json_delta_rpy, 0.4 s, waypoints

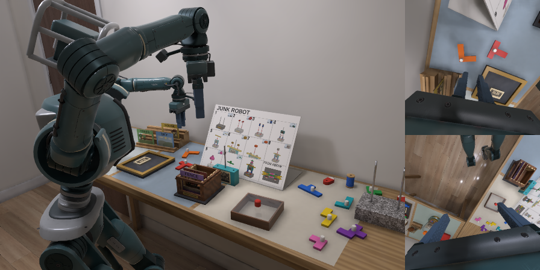R 377 -176 452, 0 0 -100, 0 100 0, 110. L 306 529 171, 0 0 -100, -55 -84 0, 22. Base. Camera 354 -1004 682, 3 94 -35, 100 -6 -6

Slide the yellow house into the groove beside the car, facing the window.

{"right": {"position": {"x": 0.2, "y": -0.4, "z": -0.8}}, "left": {"position": {"x": -58.7, "y": 146.2, "z": -5.9}, "rotation": {"roll": 0.6, "pitch": 0.2, "yaw": 0.8}}, "base": {"forward": -0.1, "left": -0.2, "turn_left": 0.0}}
